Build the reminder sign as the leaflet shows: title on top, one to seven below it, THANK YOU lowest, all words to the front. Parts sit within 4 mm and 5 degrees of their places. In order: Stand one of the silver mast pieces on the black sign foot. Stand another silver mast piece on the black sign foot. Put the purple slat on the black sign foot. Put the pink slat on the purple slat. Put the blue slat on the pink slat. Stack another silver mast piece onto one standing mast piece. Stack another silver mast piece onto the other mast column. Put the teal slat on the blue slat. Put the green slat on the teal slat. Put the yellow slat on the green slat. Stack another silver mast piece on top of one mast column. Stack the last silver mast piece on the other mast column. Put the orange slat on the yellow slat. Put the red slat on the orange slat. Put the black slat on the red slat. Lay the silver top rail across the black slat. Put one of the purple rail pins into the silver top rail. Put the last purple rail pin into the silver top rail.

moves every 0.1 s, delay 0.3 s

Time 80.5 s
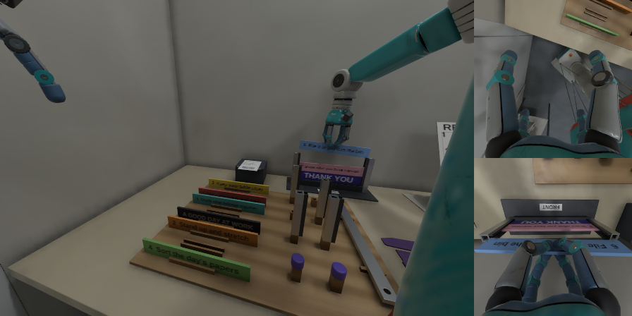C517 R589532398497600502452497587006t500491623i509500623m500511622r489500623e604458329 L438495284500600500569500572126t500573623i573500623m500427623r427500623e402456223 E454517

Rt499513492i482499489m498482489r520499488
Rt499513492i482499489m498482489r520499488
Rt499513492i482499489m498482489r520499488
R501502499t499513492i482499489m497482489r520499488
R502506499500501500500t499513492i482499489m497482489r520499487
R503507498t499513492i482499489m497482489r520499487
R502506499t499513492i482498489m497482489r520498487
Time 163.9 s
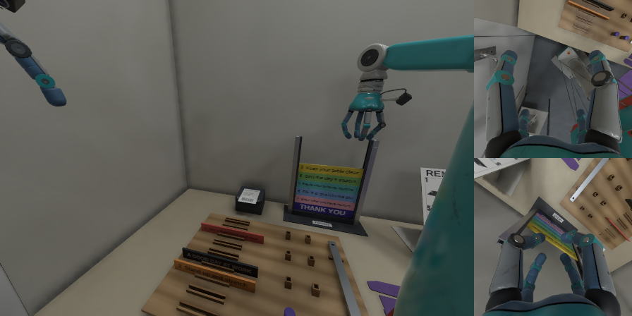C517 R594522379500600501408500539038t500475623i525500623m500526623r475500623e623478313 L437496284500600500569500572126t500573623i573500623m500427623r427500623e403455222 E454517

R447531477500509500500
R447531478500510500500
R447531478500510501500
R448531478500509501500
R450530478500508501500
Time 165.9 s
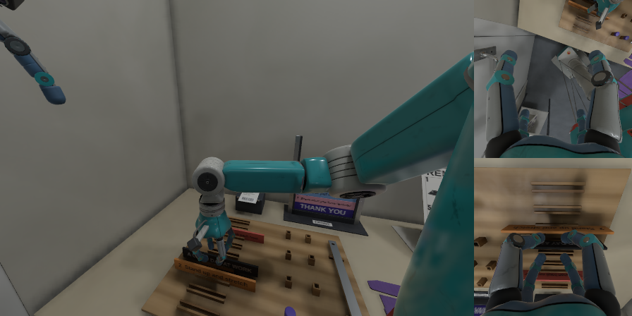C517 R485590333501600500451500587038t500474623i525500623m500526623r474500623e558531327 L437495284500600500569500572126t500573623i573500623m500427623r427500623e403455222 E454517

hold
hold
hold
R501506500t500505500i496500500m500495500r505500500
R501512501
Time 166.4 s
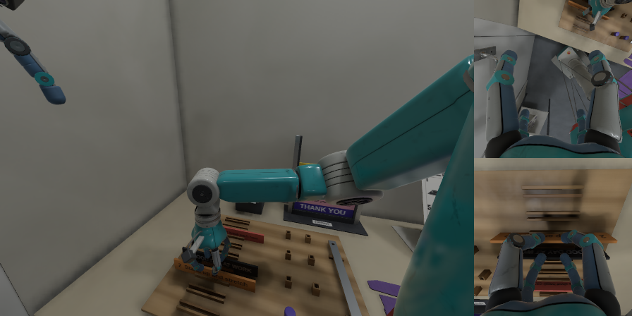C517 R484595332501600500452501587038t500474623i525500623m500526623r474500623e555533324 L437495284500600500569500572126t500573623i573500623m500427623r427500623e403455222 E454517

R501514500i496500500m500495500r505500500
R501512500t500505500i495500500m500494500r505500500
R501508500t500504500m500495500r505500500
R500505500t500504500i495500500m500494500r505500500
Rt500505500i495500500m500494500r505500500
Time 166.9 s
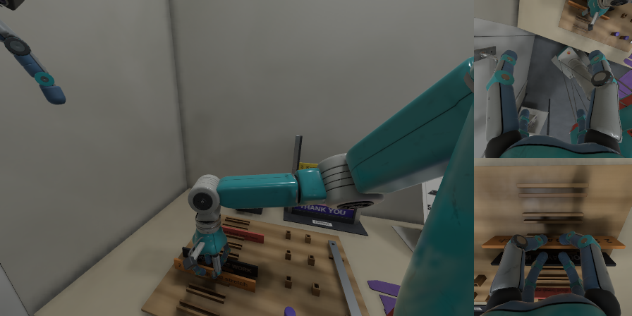C517 R484600332501600499451501587029t500479623i522500623m500521623r479500623e554534323 L437495284500600500569500572126t500573623i573500623m500427623r427500623e403455222 E454517

Ri495500500m500494500r505500500
Rt500505500i495500500m500494500r505500500
Rt500505500i495500500m500494500r506500500
Rt500505500i495500500m500494499r506500500
Rt500499500i495500500m500499499r504500500
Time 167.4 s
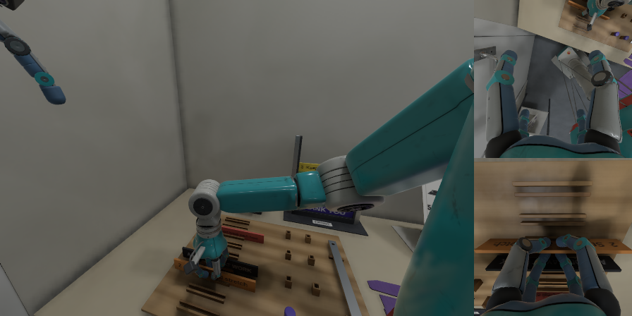C517 R484602333500600500451501587014t500486623i515500623m500514624r486500623e554535322 L437495284500600500569500572126t500573623i573500623m500427623r427500623e403455222 E454517

Rt500503498i496500498m500494497r505500497
Rt500509495i489500493m500486492r512500492
Rt500514492i483500489m500480488r519500488
Rt500514492i481500488m500479487r520500488
Rr519500488
hold
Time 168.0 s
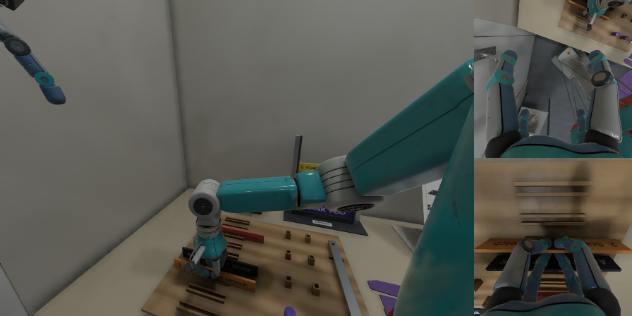C517 R484602333500600500451501587009t500488623i512500623m500510624r490500623e554535322 L437495284500600500569500572126t500573623i573500623m500427623r427500623e403455222 E454517

R501497499
R501491499
R501483500
R501478500
R503475502
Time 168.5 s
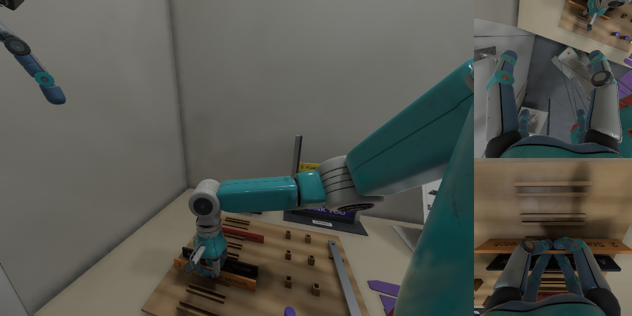C517 R484602333501600500451501587006t500490623i510500622m500509623r491500623e554535322 L437495284500600500569500572126t500573623i573500623m500427623r427500623e403455222 E454517

R510470506
R520465512
R533464519500500501500
R541464525
R545464527
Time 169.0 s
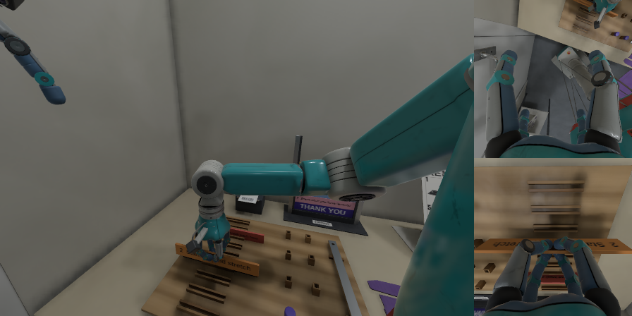C517 R487589335500600500451500587006t500490622i510500622m500509623r491500623e557532326 L437495284500600500569500572126t500573623i573500623m500427623r427500623e403455222 E454517

R546464527
R546464528500500500500
R545464528
R545464527
R545464527
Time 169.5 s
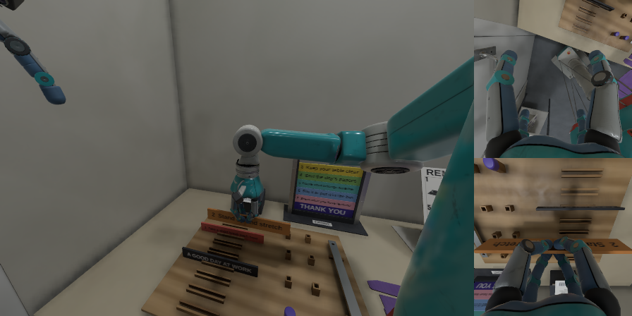C517 R509570348499600500452500587006t500490622i510500622m500509623r491500623e578520332 L437495284500600500569500572126t500573623i573500623m500427623r427500623e403455222 E454517

R545464528500501501500
R545464528
R546464527
R546464527
R545464528500500500500
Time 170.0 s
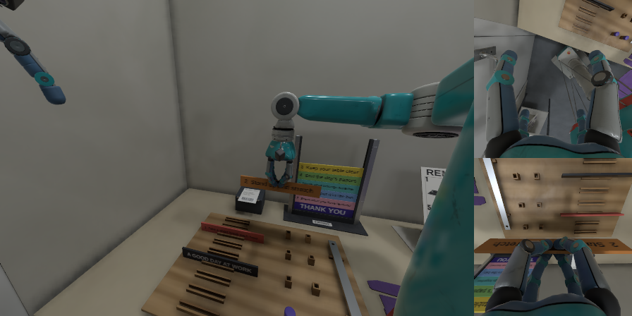C517 R533550364498600500452499588006t500490622i510500622m500509623r491500623e598501332 L437495284500600500569500572126t500573623i573500623m500427623r427500623e403455222 E454517

R545464528
R545464527i482499489m500481489r518499489
R545464527500501500500
R546464527
R545465527500500501500
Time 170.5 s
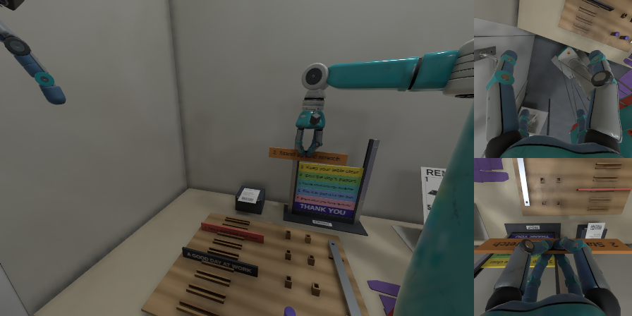C517 R558531379498600500452499588006t500490622i510500622m500509623r491500623e609483327 L437495284500600500569500572126t500573623i573500623m500427623r427500623e403455222 E454517

R544465527
R540469525
R530484518
R518501511i482499489r518499489
R509509505i482499489r518499489
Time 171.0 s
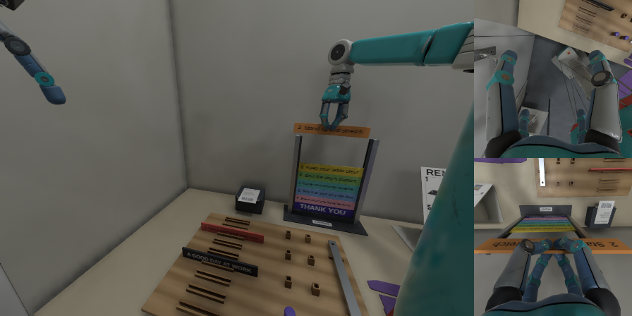C517 R582513394496600500453498588006t500490622i510500622m500509623r491500623e610473327 L437495284500600500570500572126t500573623i573500623m500427623r427500623e403455222 E454517

R503508501i482499489r518499489
R501504499i482499489r518499489
R500501499i482499489r518499489
Ri482499489r518499489
Ri482498489r518498489
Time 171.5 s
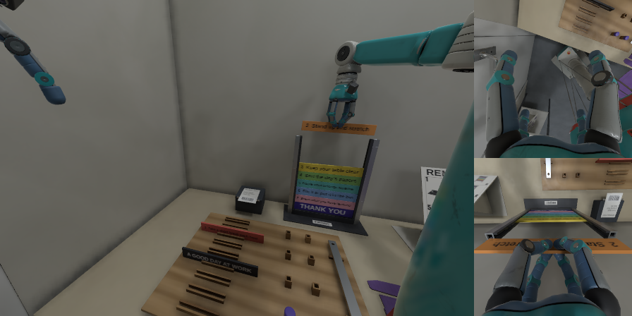C517 R589514398497600500453499588006t500490622i510500622m500509623r491500623e607473329 L437495284500600500569500572126t500573623i573500623m500427623r427500623e403455222 E454517

Ri482498489r518498489
Ri482498489r518498489
R500499500i482498489r518498489
R500503500501500500500i482498489r518498489
R500506500502501500500i482498489r518498489
R501507499i482498489r518498489
R501507499i482498489r518498489
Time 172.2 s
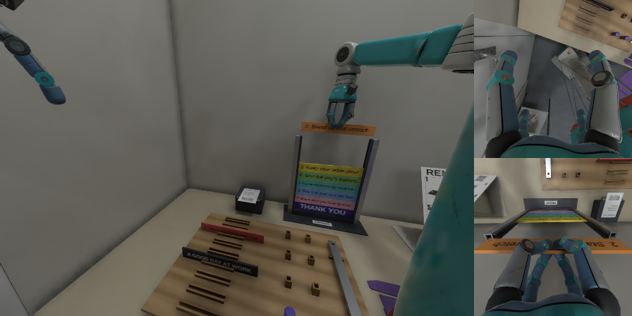C517 R588514398497600500453498588006t500490622i510500622m500509623r491500623e607473329 L437495284500600500569500572126t500573623i573500623m500427623r427500623e403455222 E454517

R501506500i482498489r518498489
R502505500500500499500i482498489r518498489
R501504499i482498489r518498489
R500504499500500498500t500513492i482498489r518498489
R500502499i482498489r518498489
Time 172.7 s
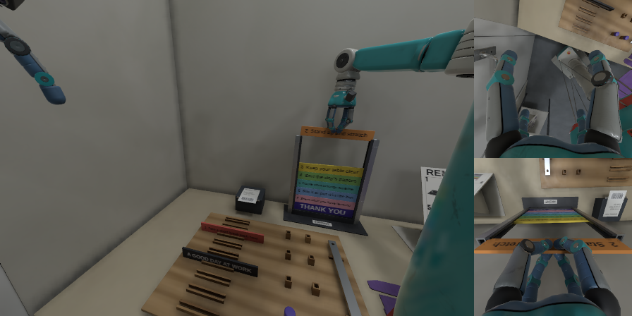C517 R589518398497600502453497588006t500490622i510500622m500509623r491500623e608475328 L437495284500600500569500572126t500573623i573500623m500427623r427500623e403455222 E454517

Ri482498489r518498489
Ri482498489r518498489
Ri482498489r518498489
Ri482498489r518498489
R501494499i482498489r518498488
R501489499i482498489r518498488
R501487499i482498489r518498489
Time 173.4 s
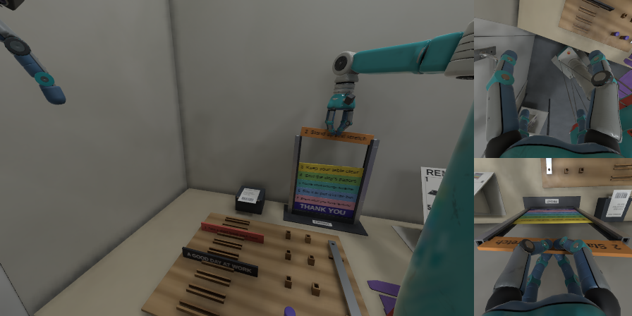C517 R589520398499600502453498588006t500490622i510500622m500509623r491500623e608476328 L437495284500600500569500572126t500573623i573500623m500427623r427500623e403455222 E454517

R500487500i482498489r518498489
R500489500i482498489r518498489
R500491500i482498489m501481488r518498489
Rt500513493i482498489m501481488r518498489
R501497499i482498489m501481488r518498489
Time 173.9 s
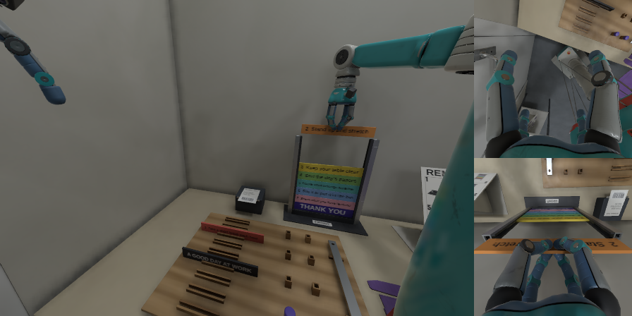C517 R589515398499600502453498588006t500490622i510500622m500509623r491500623e608473328 L437495284500600500569500572126t500573623i573500623m500427623r427500623e403455222 E454517

Ri482498489m501481488r518498489
Ri482498489m501481488r518497489
Ri482497489m501481488r518497489
Ri482497489m501481488r518497489
Rt500513492i482497489m501481488r518497489
R500503500500499501500i482497489m501481488r518497489
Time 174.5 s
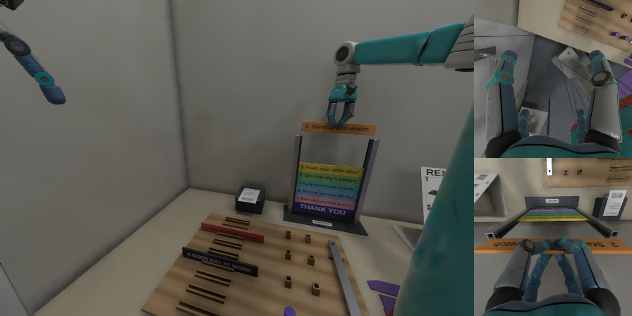C517 R589514398499600502453498588006t500490623i510500622m500509623r491500623e608473328 L437495284500600500569500572126t500573623i573500623m500427623r427500623e403455222 E454517

R500507500500499502500i482497489m501481488r518497489
R500508499i482497489m501481488r518497489
R501507499i482497489m501481488r518497489
R501505499i482497489m501481488r518497489
R502505499500500499500i482497489m501481488r518497489
R501505499499500498500i482497489m501481488r518497489
R500505499499500498500i482497489m501481488r518497489
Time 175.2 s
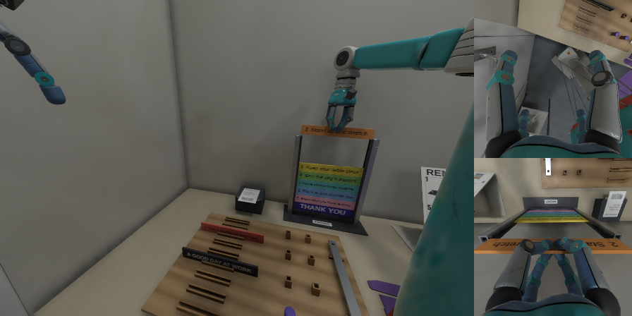C517 R589517398498600502453497588006t500490623i510500622m500509623r491500623e608475328 L437495284500600500569500572126t500573623i573500623m500427623r427500623e403455222 E454517

Ri482497489m501481488r518497489
Ri482497489m501481488r518497489
Ri482497489m501481488r518497489
Ri482497489m501481488r518497489
R500500500i482497489m501481488r518497489
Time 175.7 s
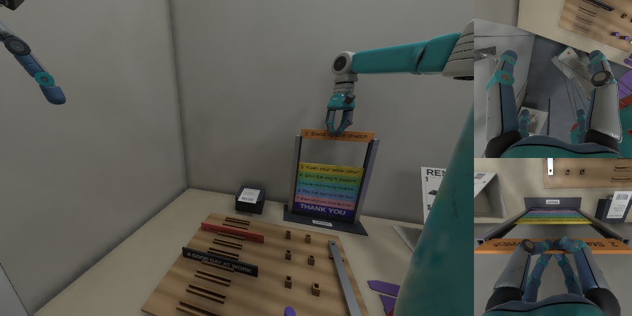C517 R589520398500600501453499588006t500490623i510500622m500509623r491500623e608476328 L437495284500600500569500572126t500573623i573500623m500427623r427500623e403455222 E454517

R500508500500500499500i482497489m501481488r518497489
R500517499i482497489m501481488r518497489
R500523499500500499500i482497489m501481488r518497489
R500526499i482497489m501481488r518497489
R500528499i482497489m501481488r518497489
R500527499i482497489m501481488r518497489
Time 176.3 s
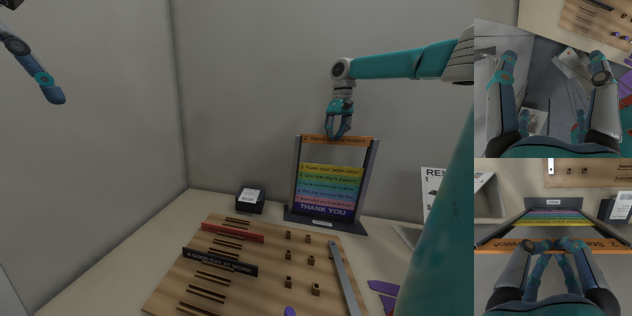C517 R589525398501600500453500588006t500490623i510500622m500509623r491500623e608478328 L437495284500600500569500572126t500573623i573500623m500427623r427500623e403455222 E454517

R500525500i482497489m501481488r518497489
R500522500i482497489m501481488r518497489
R500516499i482497489m501481488r518497489
R501509499i482497489m501481488r518497489
R501503499i482497489m501481488r518497489
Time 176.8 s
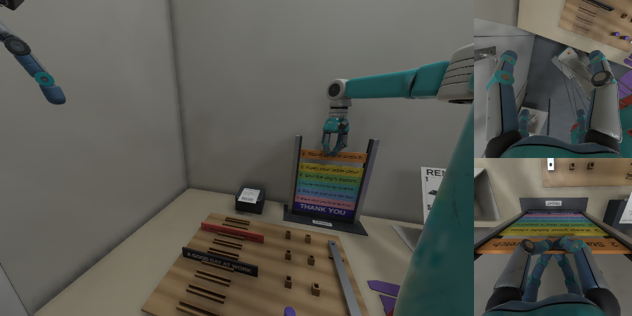C517 R588540398502600500453500588006t500490623i510500622m500509623r491500623e608486328 L437495284500600500569500572126t500573623i573500623m500427623r427500623e403455222 E454517

Ri482497489m501481488r518497489
Ri482497489m501481488r518497489
Ri482497489m501481488r518497489
Ri483498490m501482489r517498490
Rt500506497i491499496m500491496r508498496
Rt500499500i501500500m500500501r499500500
R501498500t500498500i502500500m500502500r498500500
R501498500t500497500i503500500m500503500r498500500
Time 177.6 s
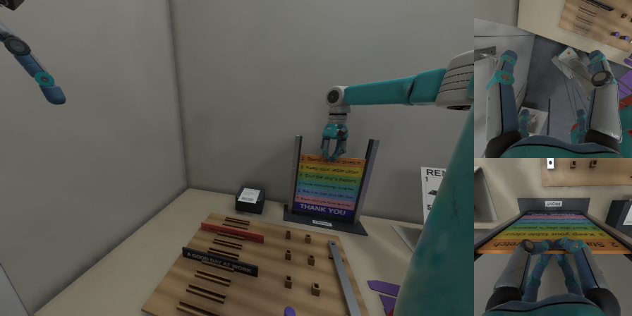C517 R588544398501600501452500588006t500490623i510500622m500509623r491500623e608488328 L437495284500600500569500572126t500573623i573500623m500427623r427500623e403455222 E454517

R500492499t500497500i503500500m500503499r497500500
R500482499t500491500i509500500m500511499r491500500
R498470499t500486500i514500500m500516499r485500500
R493463498t500490500i511500500m500512500r488500500e500479502
R482457494i506500500
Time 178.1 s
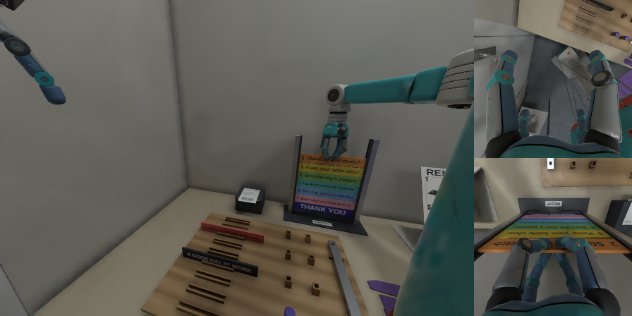C517 R588542398501600500452500588014t500486623i514500623m500513624r487500623e608488328 L437495284500600500569500572126t500573623i573500623m500427623r427500623e403455222 E454517

R468454490
R456460487r499500500
R448472484
R448496484499499500500
R452523485
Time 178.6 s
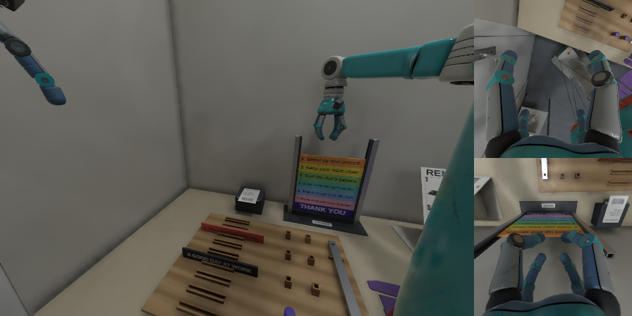C517 R578521395501600501453500588038t500474623i525500623m500526623r474500623e607478329 L437495284500600500569500572126t500573623i573500623m500427623r427500623e403456222 E454517

R454540486
R456545486
R456546486
R456546486
R456546487
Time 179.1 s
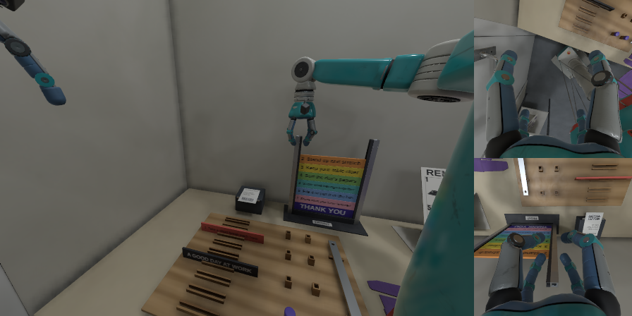C517 R551529387502600500452501588038t500474623i525500623m500526623r474500623e600484334 L437496284500600500569500572126t500573623i573500623m500427623r427500623e403456222 E454517

R456545487
R457545486500500501500
R457545486
R457546486
R456546486
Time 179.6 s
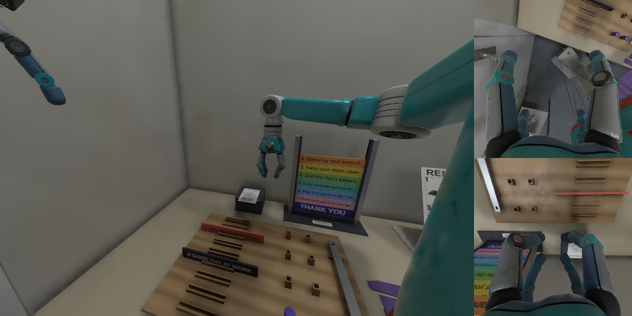C517 R527555380501600500452501588038t500474623i525500623m500526623r474500623e586502337 L437495284500600500569500572126t500573623i573500623m500427623r427500623e403456222 E454517

R456545486
R458543487
R467539489
R479532493
R490523496501500501500
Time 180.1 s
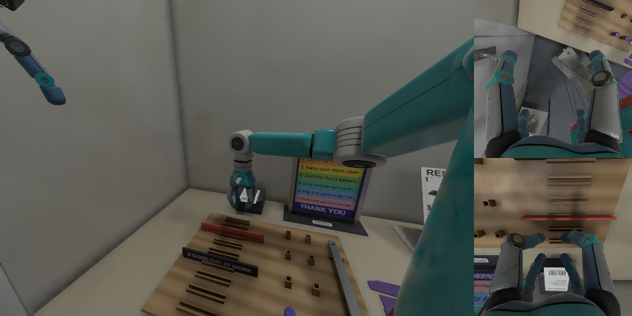C517 R503581373501600499452501588038t500474623i525500623m500526623r474500623e566518336 L437496284500600500569500572126t500573623i573500623m500427623r427500623e403456222 E454517

R497514498
R500507499
hold
hold
R501500500t500501500m500499500r501500500
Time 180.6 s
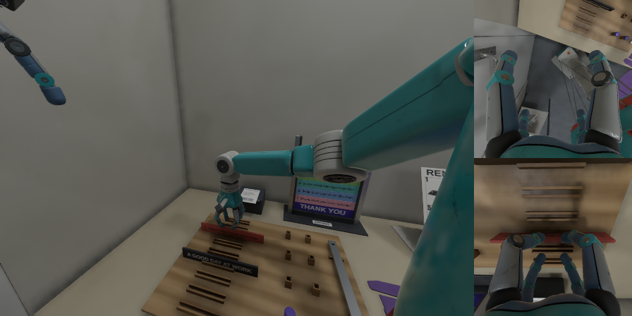C517 R495595371500600500452500588038t500474623i525500623m500526623r474500623e553525332 L437495284500600500569500572126t500573623i573500623m500427623r427500623e403456222 E454517

R502505500t500505500i496500500m500495500r505500500
R503511501500499500500
R502513501t500505500i496500500m500495500r505500500
R501512500t500505500i496500500m500494500r505500500
R500508499t500505500i496500500m500494500r505500500
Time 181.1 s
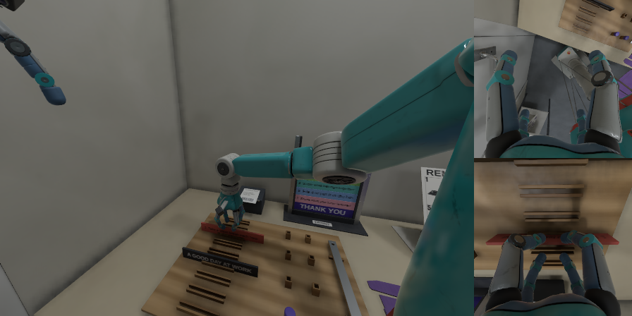C517 R495597371500600500452500588033t500477623i524500623m500524623r476500623e553525331 L437496284500600500569500572126t500573623i573500623m500427623r427500623e403456222 E454517

R501505499t500505500i496500500m500494500r505500500
Rt500505500i495500500m500494500r506500500
Rt500505500i495500500m500494500r506500500
R500499500t500505500i495500500m500494500r506500500
Rt500505500i495500500m500494499r506500499
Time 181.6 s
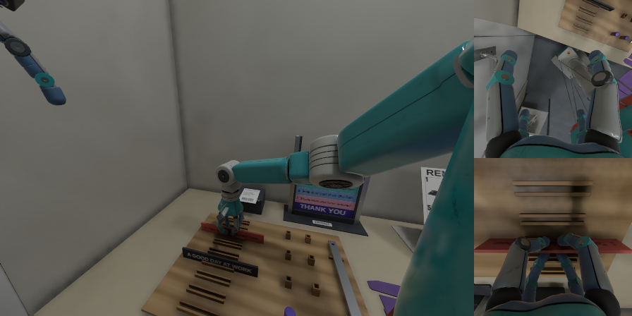C517 R495603371500600500451500587018t500484623i518500623m500516624r483500623e550527330 L437496284500600500569500572126t500573623i573500623m500427623r427500623e403456222 E454517

Rt500500499i495500500m500498499r506500499
Rt500499499i495500500r501500499
Rt500504498i497500498m500495497r504500498
Rt500510496i490500494m500487494r511500494
Rt500515493i484500490m500481489r519500489
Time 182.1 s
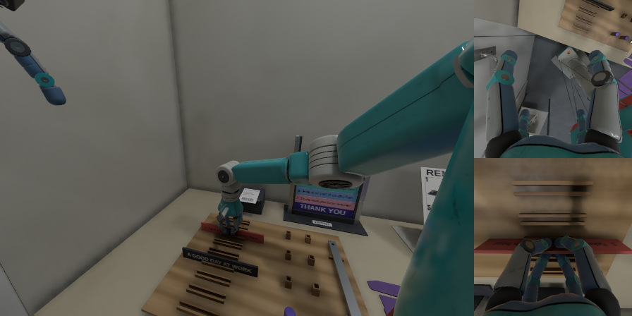C517 R495603371500600500451500587010t500488624i513500624m500512624r489500624e550527330 L437496284500600500569500572126t500573623i573500623m500427623r427500623e403456222 E454517

Rt500515492i482500488m500479487r521500487
Ri482500489
Rm500480488r519500488
R501497499i483500490
R501491499
R501483499
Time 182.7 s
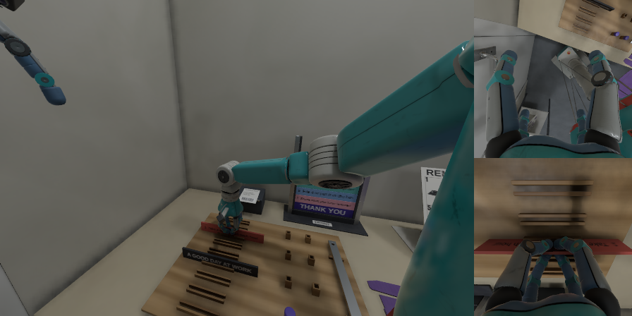C517 R495603371500600500451500587006t500490623i511500622m500509623r491500623e550527330 L437496284500600500569500572126t500573623i573500623m500427623r427500623e403456222 E454517

R501478500
R503476501
R508470502
R516464504
R528458507
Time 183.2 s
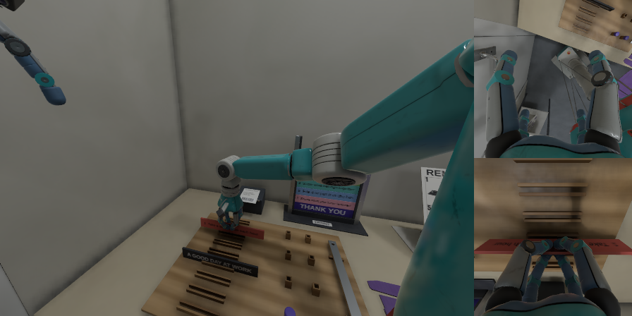C517 R495597371500600500451500587006t500490623i511500622m500509623r491500623e553525331 L437496284500600500569500572126t500573623i573500623m500427623r427500623e403456222 E454517

R537455510500500501500e540478510
R542454511
R543454511
R542455511
R542455512500501500500
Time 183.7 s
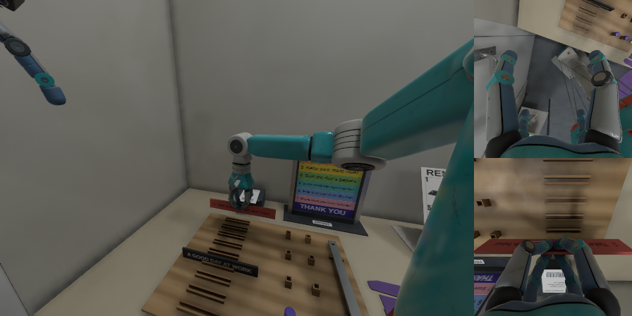C517 R506578375500600500451499587006t500490623i511500622m500509623r491500623e567518335 L437495284500600500569500572126t500573623i573500623m500427623r427500623e403456222 E454517

R542454512
R542454511500500501500
R542455511
R542455512
R542454512
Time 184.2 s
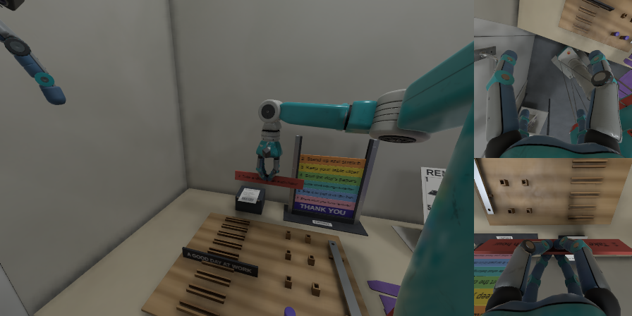C517 R529553381499600501452499588006t500490623i511500622m500509623r491500623e587503337 L437495284500600500569500572126t500573623i573500623m500427623r427500623e403456222 E454517

R542454512
R543455511500501500500
R544457512
R548464513500500501500
R552471514
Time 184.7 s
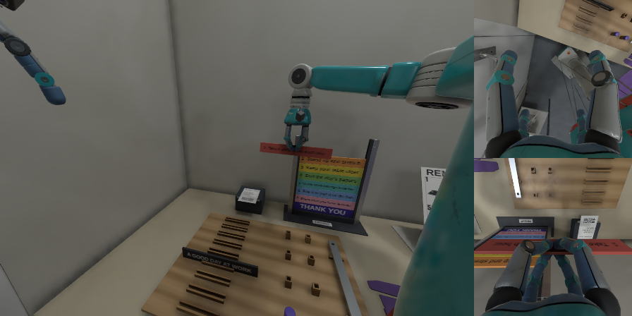C517 R551529388498600501452498587006t500490623i511500622m500509623r491500623e600486334 L437495284500600500569500572126t500573623i573500623m500427623r427500623e403456222 E454517

R554477515
R550482514501500500500
R536496509
R521508505
R509512502
